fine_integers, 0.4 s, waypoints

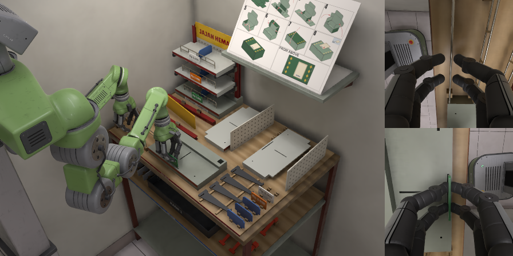R 485 -70 932, -5 -22 -97, -100 6 4, 0, tips 18 -5 146, 18 8 146, -18 6 145, -18 -6 145. L 501 209 931, 0 0 -100, 100 -8 0, 12, tips 18 14 147, 18 -14 147, -18 -14 147, -18 14 147. Base. Camera -279 -987 2062, 53 55 -64, 68 -73 -6
48476,-6971,93208,20271,-21393,1846,0,1847,-472,14566,1842,759,14578,-1842,638,14536,-1842,-601,14510,50081,20899,93135,-23129,-21245,-25,1177,1842,1408,14656,1842,-1369,14656,-1842,-1396,14656,-1842,1399,14657,0,0,0

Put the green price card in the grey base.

48578,-7114,93178,20269,-21397,1839,21,1844,1987,12946,1842,-2811,12133,-1842,-2747,12252,-1842,2681,12316,50091,20901,93130,-23122,-21237,-28,1198,1842,1404,14599,1842,-1386,14640,-1842,-1385,14639,-1842,1389,14640,1,1,0
